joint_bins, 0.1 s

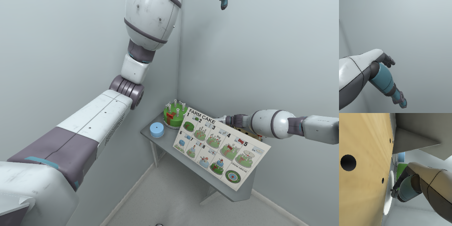R joints 87 45 -123 74 20 41 -14, 748 -190 4, 70 46 -54, -49 87 12, 0, tips 21 47 153, 24 71 155, 9 55 83. L joints 83 4 -24 100 36 -84 37, 732 -119 719, 38 -55 -74, -79 22 -57, 119, tips 22 14 152, 30 -130 154, 6 -130 154. Torso joints 558. Base. Camera 122 10 689, 70 9 -71, 13 -99 0

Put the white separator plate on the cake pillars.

130 129 128 131 127 127 130 0 128 128 128 128 128 128 128 128 128 128 128 128 128 128 128 128 255 128 128 128 128 128 128 128 128 128 128 128 128 128
